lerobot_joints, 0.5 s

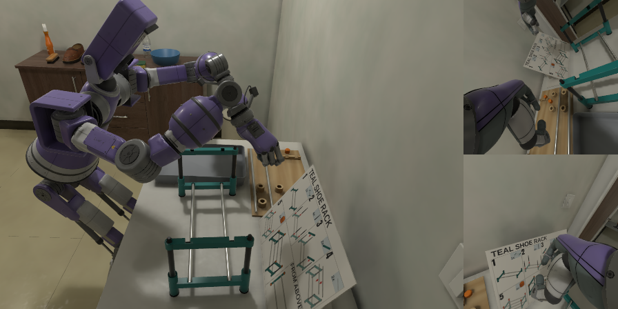R joints 118 32 -53 76 41 -98 77, 693 -230 325, 24 21 -95, 70 -71 2, 12, tips 17 28 106, 17 66 108, 7 43 74, -10 40 66. L joints 117 43 -64 107 72 -78 13, 562 99 270, 18 12 -98, -70 71 -4, 11, tips 17 -28 106, 17 -66 108, 7 -43 74, -10 -40 66. Torso joints 364. Base. Camera 670 -971 830, -10 83 -56, 99 14 4
{"right_j1.pos": 118.2, "right_j2.pos": 32.0, "right_j3.pos": -53.4, "right_j4.pos": 75.9, "right_j5.pos": 40.6, "right_j6.pos": -98.4, "right_j7.pos": 76.7, "right_grip.pos": 12, "right_thumb_x.pos": 17.2, "right_thumb_y.pos": 28.1, "right_thumb_z.pos": 106.5, "right_index_x.pos": 17.4, "right_index_y.pos": 66.1, "right_index_z.pos": 107.6, "right_middle_x.pos": 6.6, "right_middle_y.pos": 43.3, "right_middle_z.pos": 74.1, "right_ring_x.pos": -9.8, "right_ring_y.pos": 40.2, "right_ring_z.pos": 66.2, "left_j1.pos": 117.2, "left_j2.pos": 43.0, "left_j3.pos": -63.8, "left_j4.pos": 107.1, "left_j5.pos": 72.5, "left_j6.pos": -78.4, "left_j7.pos": 12.6, "left_grip.pos": 12, "left_thumb_x.pos": 17.0, "left_thumb_y.pos": -28.4, "left_thumb_z.pos": 106.1, "left_index_x.pos": 17.4, "left_index_y.pos": -66.4, "left_index_z.pos": 107.7, "left_middle_x.pos": 6.6, "left_middle_y.pos": -43.1, "left_middle_z.pos": 74.2, "left_ring_x.pos": -9.8, "left_ring_y.pos": -40.1, "left_ring_z.pos": 65.6, "t1.pos": 364.5, "forward.pos": 0.0, "left.pos": 0.0, "turn_left.pos": 0.0}

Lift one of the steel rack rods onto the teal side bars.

{"right_j1.pos": 118.1, "right_j2.pos": 32.4, "right_j3.pos": -53.2, "right_j4.pos": 76.7, "right_j5.pos": 40.7, "right_j6.pos": -98.7, "right_j7.pos": 76.9, "right_grip.pos": 12, "right_thumb_x.pos": 17.0, "right_thumb_y.pos": 27.4, "right_thumb_z.pos": 106.7, "right_index_x.pos": 17.4, "right_index_y.pos": 66.7, "right_index_z.pos": 107.8, "right_middle_x.pos": 6.7, "right_middle_y.pos": 43.4, "right_middle_z.pos": 74.0, "right_ring_x.pos": -9.9, "right_ring_y.pos": 39.7, "right_ring_z.pos": 65.9, "left_j1.pos": 117.4, "left_j2.pos": 43.0, "left_j3.pos": -63.8, "left_j4.pos": 107.5, "left_j5.pos": 72.4, "left_j6.pos": -78.7, "left_j7.pos": 13.0, "left_grip.pos": 12, "left_thumb_x.pos": 17.0, "left_thumb_y.pos": -28.3, "left_thumb_z.pos": 106.2, "left_index_x.pos": 17.4, "left_index_y.pos": -65.9, "left_index_z.pos": 108.4, "left_middle_x.pos": 6.6, "left_middle_y.pos": -43.2, "left_middle_z.pos": 74.2, "left_ring_x.pos": -9.8, "left_ring_y.pos": -40.1, "left_ring_z.pos": 65.5, "t1.pos": 364.5, "forward.pos": 56.0, "left.pos": 45.9, "turn_left.pos": 12.5}
